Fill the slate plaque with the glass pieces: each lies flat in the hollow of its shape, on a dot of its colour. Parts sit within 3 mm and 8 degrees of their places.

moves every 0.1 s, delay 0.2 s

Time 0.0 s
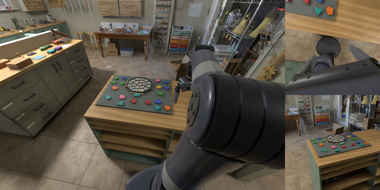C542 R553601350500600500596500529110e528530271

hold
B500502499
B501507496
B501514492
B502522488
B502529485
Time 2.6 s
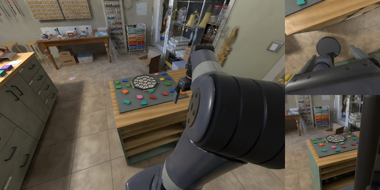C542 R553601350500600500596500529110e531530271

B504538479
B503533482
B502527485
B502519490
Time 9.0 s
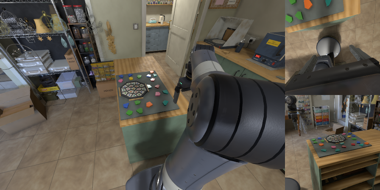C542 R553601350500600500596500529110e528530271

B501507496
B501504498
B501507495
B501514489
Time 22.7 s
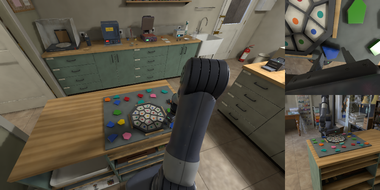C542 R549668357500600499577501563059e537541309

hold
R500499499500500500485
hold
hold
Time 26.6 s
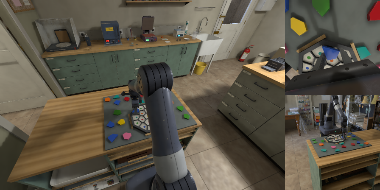C542 R486661383500600500492500600048e508550321

R501505499
R500505499
R500504499
R501504499
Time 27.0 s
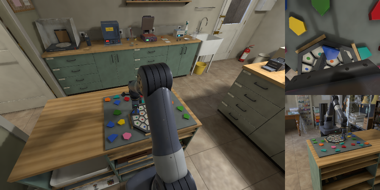C542 R486663383500600500492500600048e508550321

R501504499
R501503499
hold
hold
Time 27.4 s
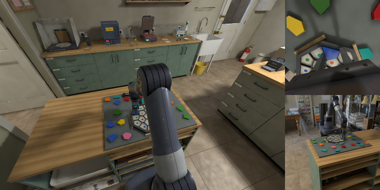C542 R486665383500600500492500600048e507551322

hold
R500499500500500500510
R500499500500500500506
hold
hold
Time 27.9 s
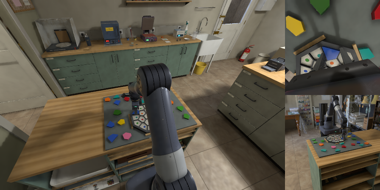C542 R486665383500600500492500600053e507551322

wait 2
R501496499
R501491499500500500510
R498486501500502500500
R494483505501505500500
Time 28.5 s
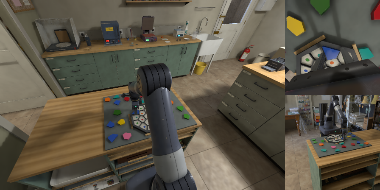C542 R486663383500600500492500600059e508551322

R484485515502511501500
R474489525503518503500
R463495534504526504500
R457498540505531505500
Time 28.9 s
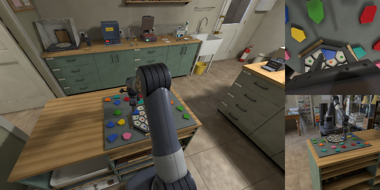C542 R480658388499600502504498600064e507551321

R453499543504532506500
R453499543504532507500
R453500544504533507500
R455502542504532508500
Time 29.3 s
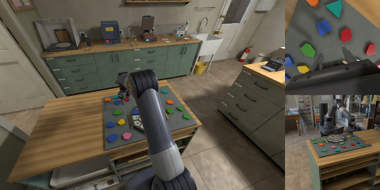C542 R459657407494599510553495584064e496565332

R461504536503527508500
R469505529502522507500
R481505518502514504500
R490506509502507502500
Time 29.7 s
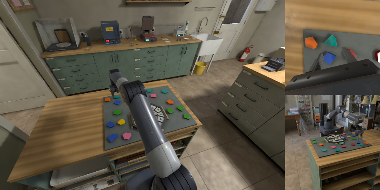C542 R443659422490598516581499559064e489579339

R497503504
R500503501
R501500500500500501500
hold
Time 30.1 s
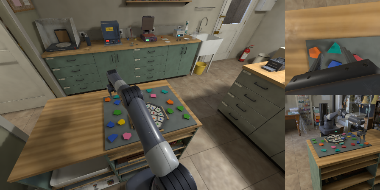C542 R439661426489598519587500550064e486589342

hold
hold
R502504500
R502509500
R502513500
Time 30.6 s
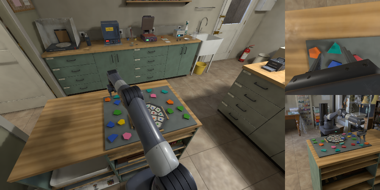C542 R439661426488598519587501550064e486589342

R502513500
R501510500
R501506500
R501502499
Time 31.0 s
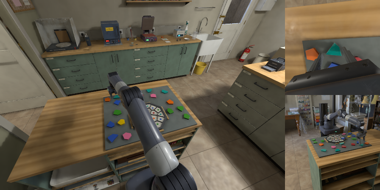C542 R439667426488598519587501550064e486591343

hold
hold
R501499500500500500485
hold
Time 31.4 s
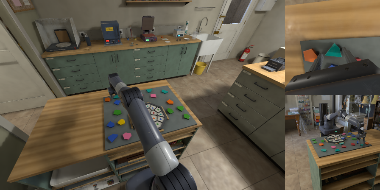C542 R439668426488598519587501550064e486592343

R501499499
hold
hold
hold
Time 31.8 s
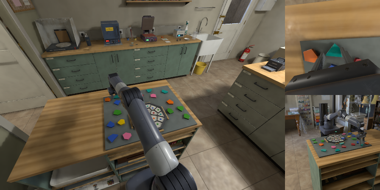C542 R439668426489598519587501550053e486592343

R501493499
R501486499
R504479498501498500500
R509476495500496500500
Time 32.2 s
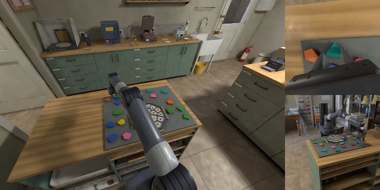C542 R439666426488598519587501550053e486591343

R521478489500490500500
R533484483500483500500
R546491476500477500500
R554496471499473500500
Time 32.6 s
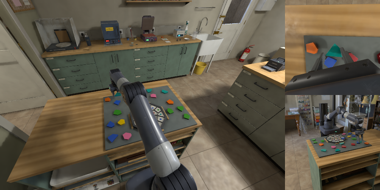C542 R445658423486597518580500560053e489582340

R558499469499471500500
R559499468500470500500
R559499468500470499500
R560499468500470499500
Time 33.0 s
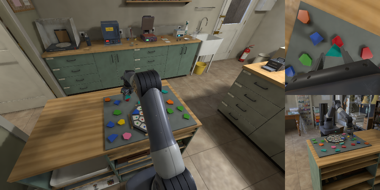C542 R471656410479597510545500589053e506560332

R559500469499471499500
R558500469499471499500
R560500468499470499500
R560500468500469499500
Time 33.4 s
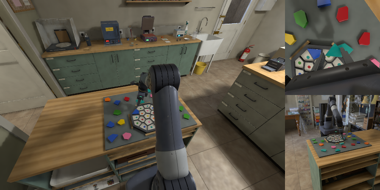C542 R497656396477597500503500600053e519552326

R560501469500470499500
R558502470500472499500
R551504474499475499500
R541505479499479499500
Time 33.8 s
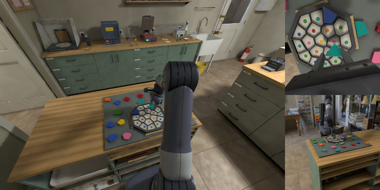C542 R522657383480597491459500591053e530548321

R527507486499486499500
R513507493500494500500
R505506498500498500500
R502503499
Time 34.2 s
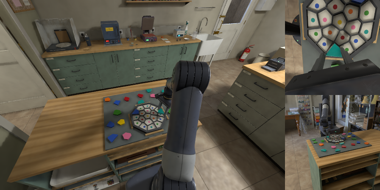C542 R534660377482597486441501581053e535548321

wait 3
R500500500
hold
R499502500
R499503500
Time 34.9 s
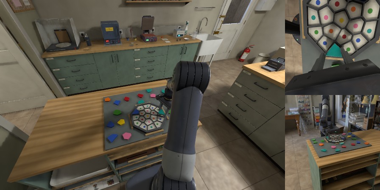C542 R535661377482597486441501580053e535549321

R499504499
R499504499
R500504499
R500504500
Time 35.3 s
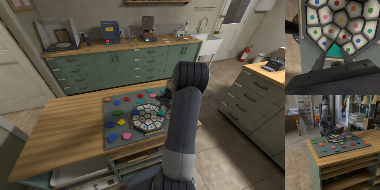C542 R534662377482597486441501580053e535549322

R500504500
R500503500
hold
R500500499
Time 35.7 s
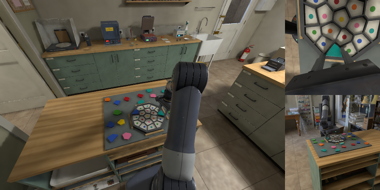C542 R534664377482597486441501580053e535550323

hold
hold
R500500499500500500510
R500500499500500500506
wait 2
